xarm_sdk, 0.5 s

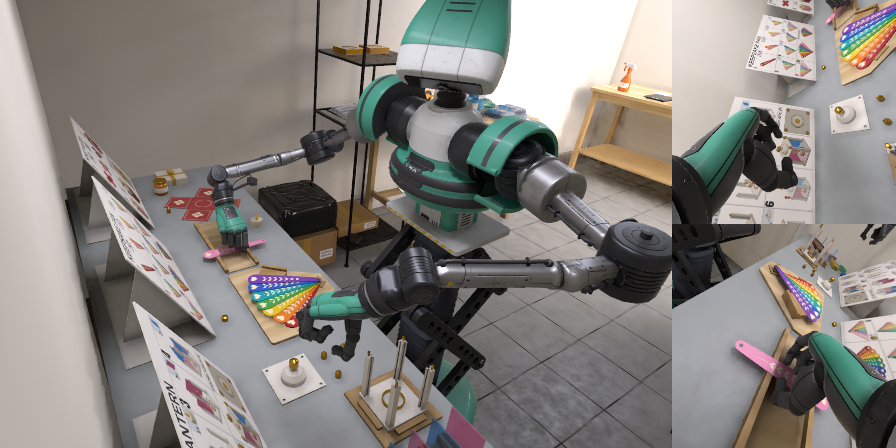R 429 -351 10, 0 1 -100, -1 100 1, 11, tips 18 28 107, 18 64 108, 7 44 69, -10 40 61, -21 39 55. L 513 279 202, 30 4 -95, -49 86 -12, 19, tips 16 -23 106, 17 -71 108, 7 -43 74, -10 -40 66, -22 -39 59. Base. Camera 800 743 747, -47 -73 -49, -86 51 6
right.set_servo_cartesian([429.4, -351.2, 9.9, 179.3, -0.2, -179.2])
right.set_gripper_position(101)
right.move_thumb(17.8, 27.7, 106.5)
right.move_index(18.2, 64.5, 108.0)
right.move_middle(6.6, 43.9, 69.0)
right.move_ring(-9.8, 40.3, 61.4)
right.move_little(-20.6, 39.3, 55.1)
left.set_servo_cartesian([513.2, 278.6, 202.0, -172.7, 16.3, -148.4])
left.set_gripper_position(172)
left.move_thumb(16.4, -22.9, 106.2)
left.move_index(16.7, -71.1, 107.5)
left.move_middle(6.6, -43.5, 73.6)
left.move_ring(-9.8, -39.9, 66.0)
left.move_little(-21.7, -38.8, 59.1)
base.move(0.0, 0.0, 0.0)

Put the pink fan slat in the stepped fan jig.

right.set_servo_cartesian([426.6, -339.9, 38.8, 179.5, 0.5, -181.0])
right.set_gripper_position(0)
right.move_thumb(17.3, 31.0, 104.7)
right.move_index(18.6, 59.6, 105.9)
right.move_middle(6.6, 43.9, 65.1)
right.move_ring(-9.7, 41.9, 58.1)
right.move_little(-20.9, 39.8, 52.5)
left.set_gripper_position(177)
left.move_index(16.7, -70.9, 107.5)
left.move_middle(6.6, -43.7, 72.9)
left.move_ring(-9.9, -39.9, 65.7)
left.move_little(-21.5, -38.8, 59.2)
